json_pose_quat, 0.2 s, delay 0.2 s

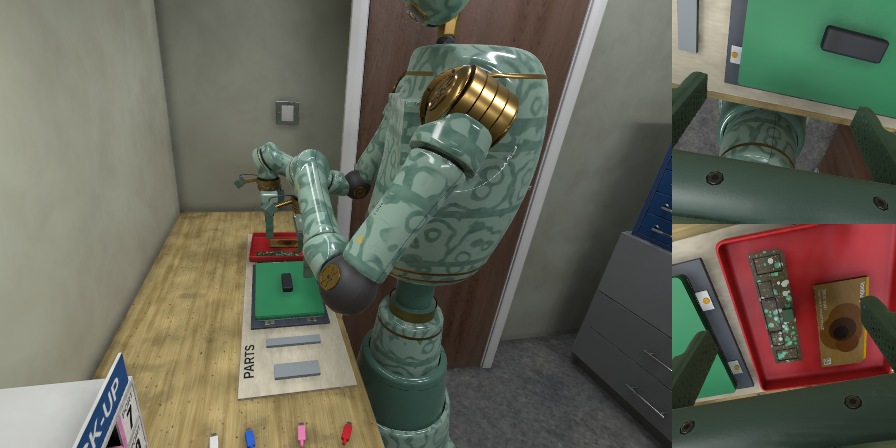R 424 -188 103, 0 0 -100, 23 -97 0, 110. L 286 71 146, 0 0 -100, 23 -97 0, 110. Base. Camera 215 784 549, 1 -92 -40, -100 -3 6
{"right": {"position": [0.424, -0.188, 0.103], "rotation": [0.002, -0.993, -0.118, -0.001], "gripper": 0.110}, "left": {"position": [0.286, 0.071, 0.146], "rotation": [0.002, -0.993, -0.117, -0.002], "gripper": 0.110}, "base": [0.000, 0.000, 0.000]}

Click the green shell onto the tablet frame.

{"done": true}
